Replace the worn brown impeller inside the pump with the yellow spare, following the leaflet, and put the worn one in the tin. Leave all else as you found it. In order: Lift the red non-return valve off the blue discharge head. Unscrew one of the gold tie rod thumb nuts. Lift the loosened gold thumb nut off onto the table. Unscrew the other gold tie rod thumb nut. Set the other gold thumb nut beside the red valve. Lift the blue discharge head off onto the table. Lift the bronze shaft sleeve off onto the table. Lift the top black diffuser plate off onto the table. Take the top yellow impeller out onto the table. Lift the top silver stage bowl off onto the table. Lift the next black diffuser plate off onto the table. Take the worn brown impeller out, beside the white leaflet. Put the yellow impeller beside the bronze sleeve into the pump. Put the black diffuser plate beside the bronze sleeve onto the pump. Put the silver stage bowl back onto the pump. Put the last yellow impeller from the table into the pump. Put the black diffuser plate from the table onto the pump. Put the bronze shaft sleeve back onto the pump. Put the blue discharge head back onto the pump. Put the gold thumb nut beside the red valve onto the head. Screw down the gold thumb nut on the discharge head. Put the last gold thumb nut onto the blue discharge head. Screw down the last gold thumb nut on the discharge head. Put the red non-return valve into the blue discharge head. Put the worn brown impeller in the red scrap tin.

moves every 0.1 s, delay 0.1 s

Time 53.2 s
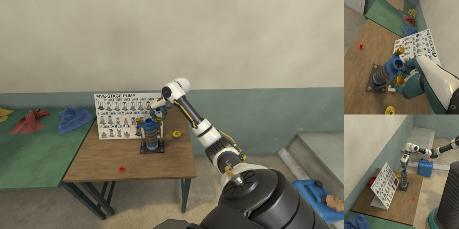C541 R483630390502600500402502520019t516530624i523564624m506564625r490543556l478542551e542611323 E458541

R499498499500450501500
R498498498500470500500
hold
Rt498516496i500494499
hold
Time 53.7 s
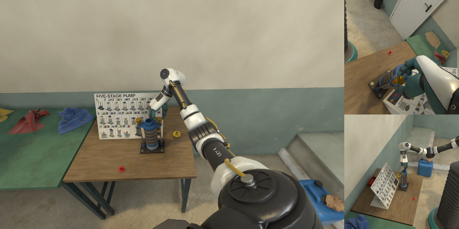C542 R483630390500600500411500455020t517529624i523564624m506563624r490543556l478542551e527601331 E458541

R499498498500501500500t498514496i500495499m500495498
R499499498500505500500t500506498i499498499m500498499
R499499498500510500500t501500500i499501500m500501500
R499498498501520500500t501498500i499504500m500503500
R499499499500531500500t501497500i500505500m500504500
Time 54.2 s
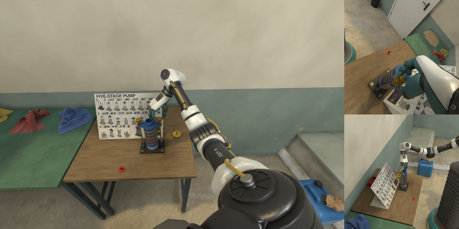C542 R483630390500600500408500460021t515528624i524564625m506564625r490543556l478542551e529602331 E458541

R500499498500543500500i500503500m500503500
R500499498500552500500
R500498498501556500500i500499500
R500498498501557500500t500499500i500501500m500502500r500498503l500499501
R499498498500557500500t499499500r500498506l501498505
